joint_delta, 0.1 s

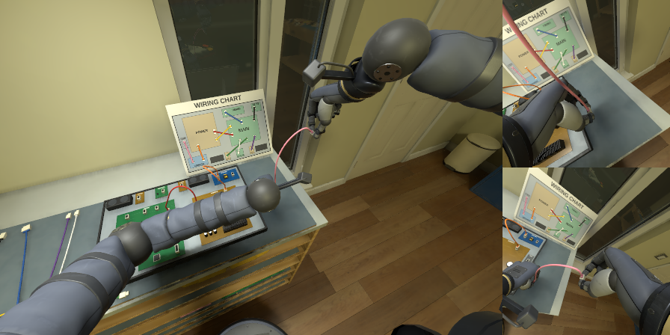R joints 117 58 -95 120 80 -79 58, 500 -206 357, 0 0 -100, 100 9 0, 1, tips 15 36 124, 16 60 126, 7 45 66, -10 42 59, -22 41 54. L joints 51 5 -73 102 14 -92 92, 486 -121 113, 5 -30 -95, -99 -13 -1, 2, tips 15 -34 124, 16 -57 125, 7 -45 63, -10 -43 55, -22 -42 51. Torso joints 792. Base. Camera 131 -9 625, 70 -8 -71, -11 -99 0

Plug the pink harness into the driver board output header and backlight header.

R489502499500492513504499t500506498i501494498m500500500r500500499l500500500 L501503503499503503497498t501491497i502509497m500500500r500500500l500500500 B500500500
